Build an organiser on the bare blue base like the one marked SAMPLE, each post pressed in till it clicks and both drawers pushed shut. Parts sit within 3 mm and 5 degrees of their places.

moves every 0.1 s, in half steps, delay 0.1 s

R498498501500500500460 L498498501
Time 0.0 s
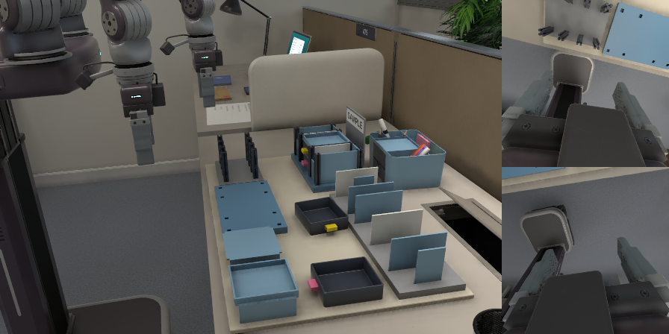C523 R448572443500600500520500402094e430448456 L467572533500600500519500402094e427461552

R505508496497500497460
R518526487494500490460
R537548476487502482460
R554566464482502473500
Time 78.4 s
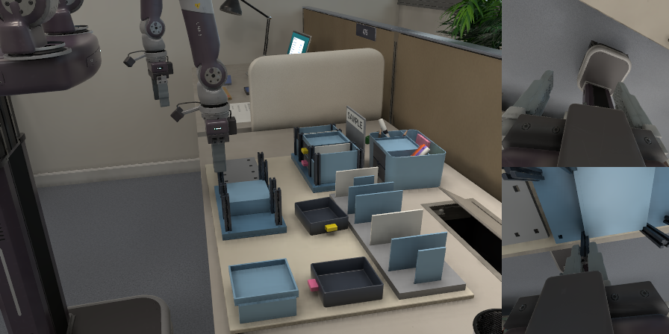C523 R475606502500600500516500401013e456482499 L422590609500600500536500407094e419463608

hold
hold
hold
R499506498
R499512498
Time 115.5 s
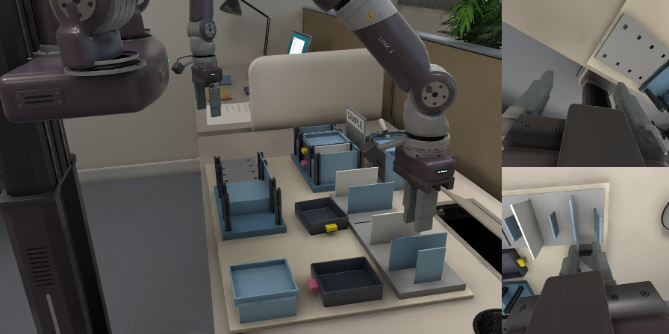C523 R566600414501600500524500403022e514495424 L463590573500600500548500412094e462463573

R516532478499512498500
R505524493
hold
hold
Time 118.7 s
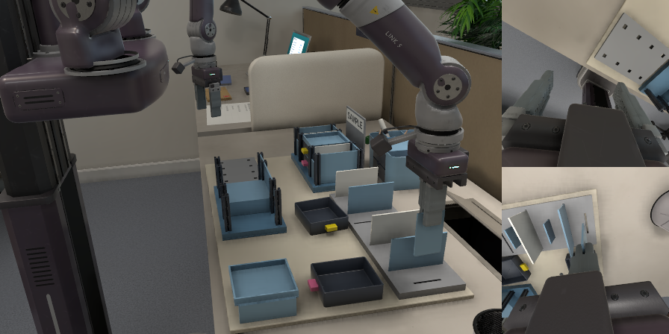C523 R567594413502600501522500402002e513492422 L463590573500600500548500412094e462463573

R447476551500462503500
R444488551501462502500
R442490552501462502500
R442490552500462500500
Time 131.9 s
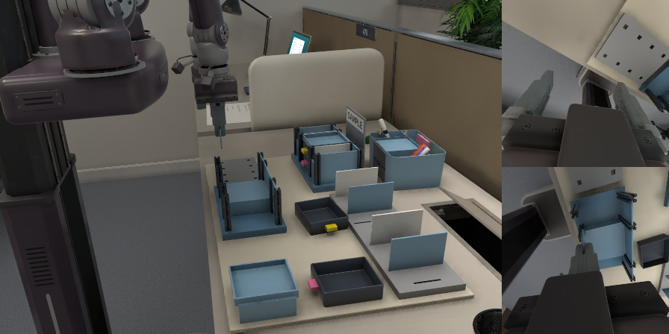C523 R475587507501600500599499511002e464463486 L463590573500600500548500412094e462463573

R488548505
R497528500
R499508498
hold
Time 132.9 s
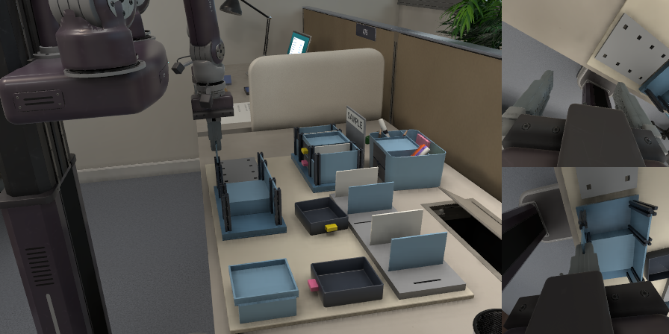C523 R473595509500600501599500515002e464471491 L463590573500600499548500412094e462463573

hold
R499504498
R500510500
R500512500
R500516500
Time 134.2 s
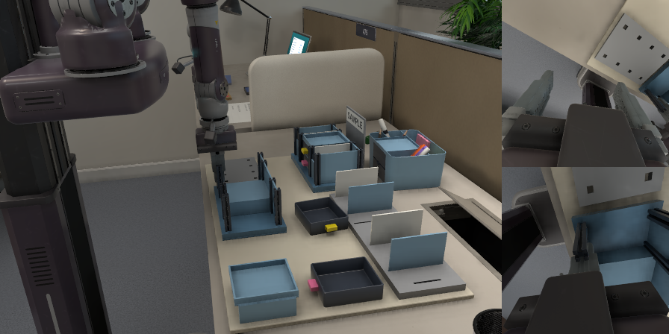C523 R473617509500600501599500515002e467491497 L463590573500600499548500412094e462463573

hold
R499500498500500500520
hold
hold
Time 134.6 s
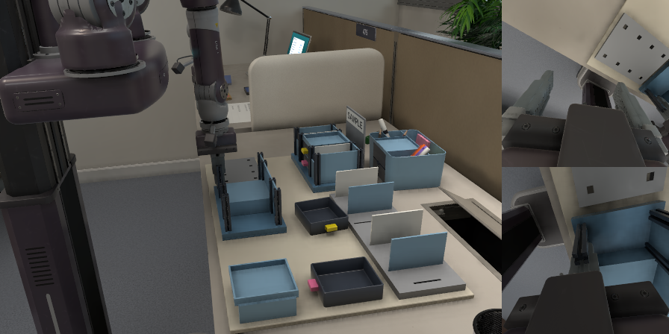C523 R473617509500600501599500515009e467492497 L463590573500600499548500412094e462463573

hold
hold
hold
R499476498
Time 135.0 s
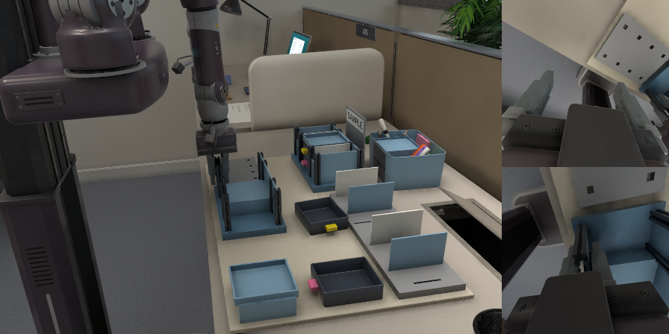C523 R473618510500600501599500515022e467492497 L463590573500600499548500412094e462463573

R500450497
R503424495500502500500
R511410488500506500500
R532416470500516500500
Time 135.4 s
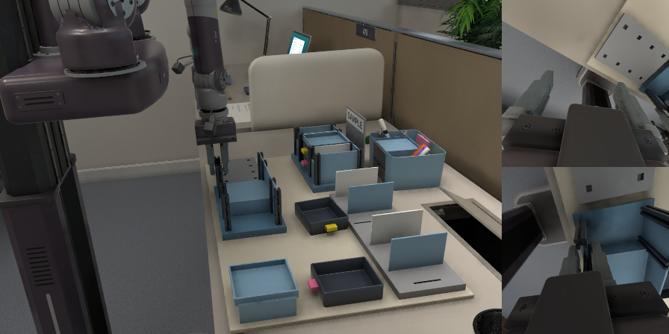C523 R474608509500600501599499515022e466483495 L463590573500600499548500412094e462463573

R553436451500528500500
R570468440498534501500
R579490435497538500500
R580502434499538498500
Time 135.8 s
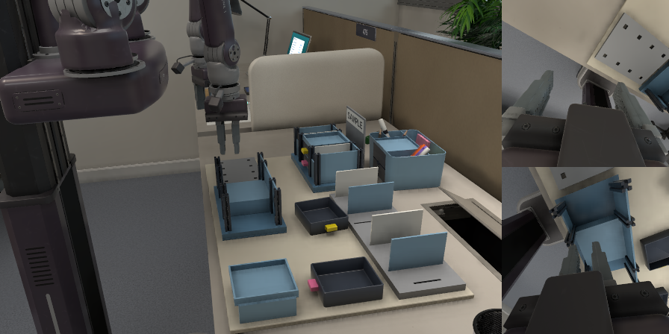C523 R484595501500600501600500497022e473470485 L463590573500600499548500412094e462463573

R577504433499538498500
R576504432499538498500
R580504431499540498500
R580504431499540498500
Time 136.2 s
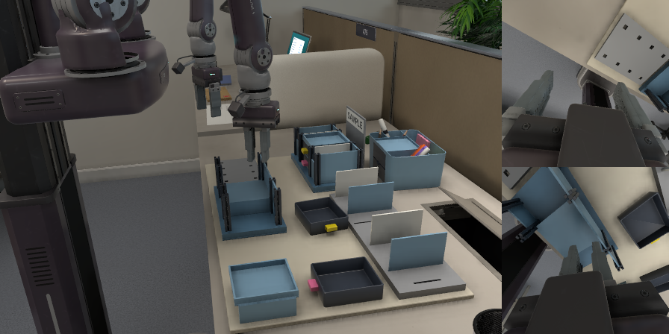C523 R501596487500600501595500470022e485471474 L463590573500600499548500412094e462463573

R579504432499538498500
R579504432499538498500
R579504432500538500500
R579504432500538500500
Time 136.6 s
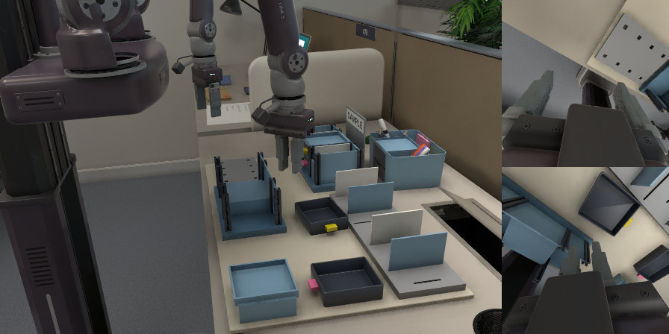C523 R518597473500600500583500444022e496474462 L463590573500600499548500412094e462463573

R579504432499540498500
R579504432499540498500
R579504432499538498500
R579504432499538498500
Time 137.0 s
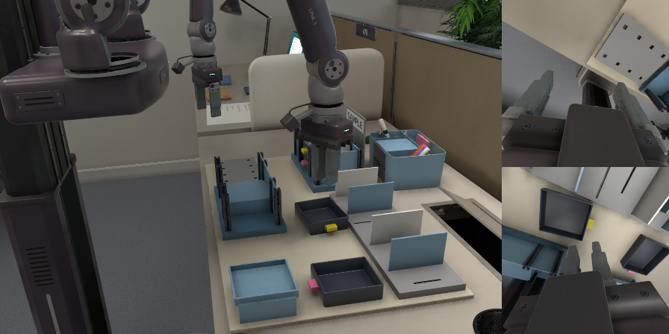C523 R534598459500600501564501423022e504478451 L463590573500600499548500412094e462463573

R577504433499538498500
R579504432499540498500
R577506433500538497500
R574506436500536497500
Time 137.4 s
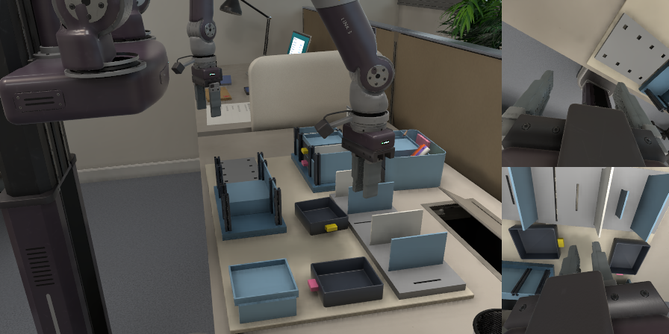C523 R551599445500600501539501408022e510486441 L463590573500600499548500412094e462463573

R568508441499534498500
R547522459499524498500
R523534478499512498500
R506524492
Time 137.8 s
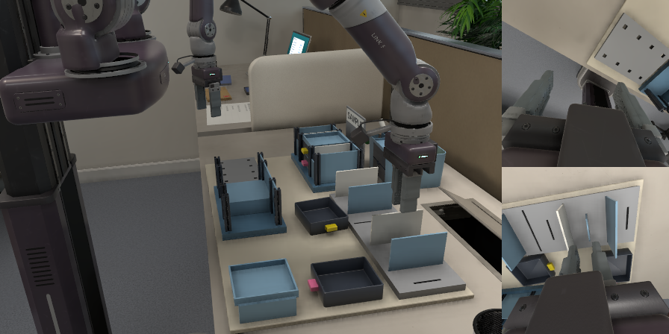C523 R565601433500600501517501402022e514497434 L463590573500600500548500412094e462463573

R500508497
hold
hold
R497518500
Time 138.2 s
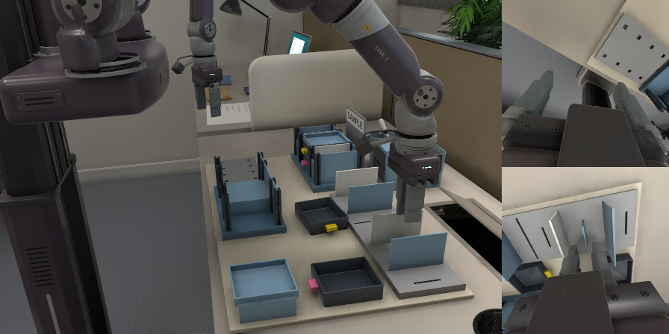C523 R566605432501600500516500401022e514501434 L463590573500600500548500412094e462463573

R497538500
R499550498
R500552500
R497552500
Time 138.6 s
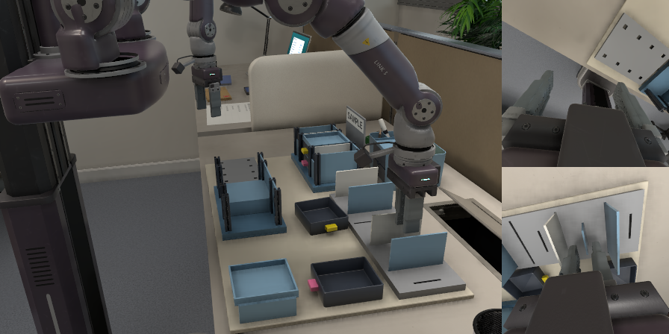C523 R566612432500600500516500401022e515507434 L463590573500600500548500412094e462463573

R497544500
R499524498
hold
hold
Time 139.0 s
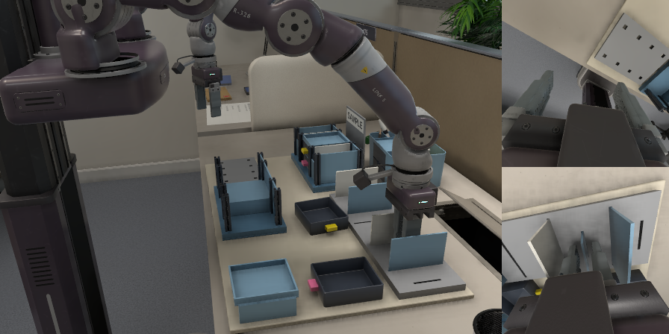C523 R566621433500600500516500401022e514517434 L463590573500600500548500412094e462463573

R497498500
hold
R497498500500500500478
R499498498
hold
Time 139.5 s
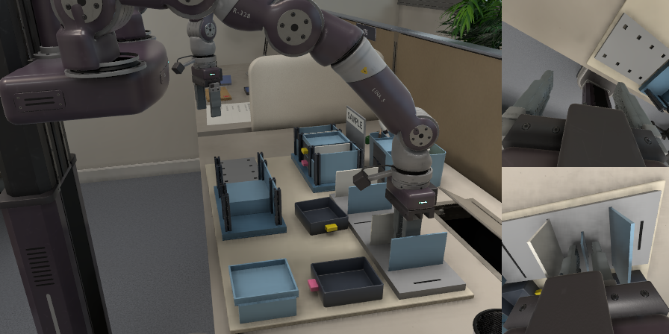C523 R566621433501600500516500401008e514517434 L463590573500600500548500412094e462463573

hold
hold
hold
R499476498
R497450500
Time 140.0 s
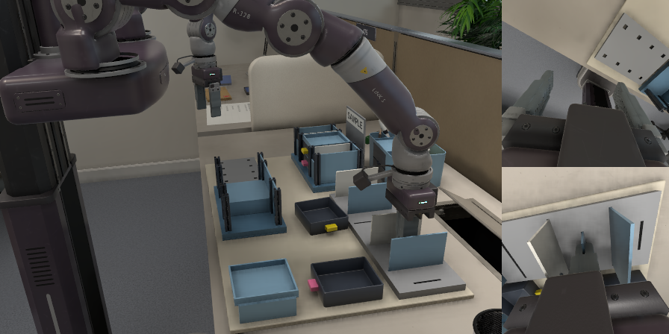C523 R566621432500600500516500401002e514517434 L463590573500600500548500412094e462463573

R493422501500498500500
R483406504500492500500
R464410513501482502500
R443428523500472503500
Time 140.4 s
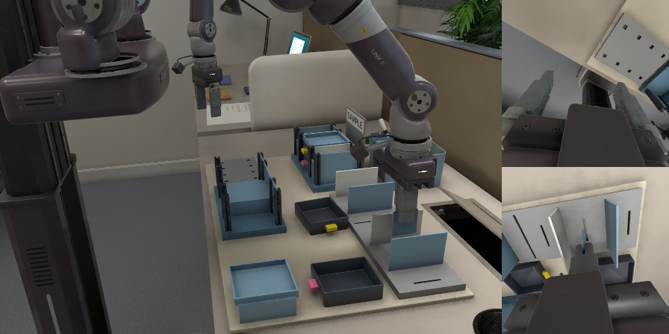C523 R564604433502600500520500402002e514501434 L463590573500600500548500412094e462463573

R430456526500466503500
R426476527500462503500
R424486528501462502500
R421488531500462500500
